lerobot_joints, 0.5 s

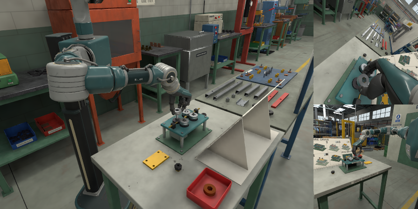R joints 103 58 -109 112 99 -44 -7, 506 -114 147, -2 0 -100, 55 84 -1, 32, tips 15 21 124, 25 68 126, 6 68 126, -10 42 56, -22 41 51. Torso joints 718. Base. Camera 585 -860 566, -20 86 -46, 98 21 -3
{"j1.pos": 103.2, "j2.pos": 58.1, "j3.pos": -109.0, "j4.pos": 111.7, "j5.pos": 98.6, "j6.pos": -44.0, "j7.pos": -6.9, "grip.pos": 34, "thumb_x.pos": 14.7, "thumb_y.pos": 20.8, "thumb_z.pos": 124.5, "index_x.pos": 24.5, "index_y.pos": 68.4, "index_z.pos": 125.9, "middle_x.pos": 5.6, "middle_y.pos": 68.1, "middle_z.pos": 125.6, "ring_x.pos": -10.5, "ring_y.pos": 42.2, "ring_z.pos": 56.0, "little_x.pos": -21.8, "little_y.pos": 41.5, "little_z.pos": 51.0, "t1.pos": 717.8, "forward.pos": 0.0, "left.pos": 0.0, "turn_left.pos": 0.0}

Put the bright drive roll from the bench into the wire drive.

{"j1.pos": 102.4, "j2.pos": 57.9, "j3.pos": -109.4, "j4.pos": 112.0, "j5.pos": 96.4, "j6.pos": -42.5, "j7.pos": -6.1, "grip.pos": 18, "thumb_x.pos": 15.7, "thumb_y.pos": 39.5, "thumb_z.pos": 120.4, "index_x.pos": 23.1, "index_y.pos": 58.4, "index_z.pos": 123.6, "middle_x.pos": 6.2, "middle_y.pos": 60.3, "middle_z.pos": 123.1, "ring_x.pos": -10.7, "ring_y.pos": 42.4, "ring_z.pos": 55.7, "little_x.pos": -21.2, "little_y.pos": 41.1, "little_z.pos": 51.6, "t1.pos": 717.8, "forward.pos": 0.0, "left.pos": 0.0, "turn_left.pos": 0.0}
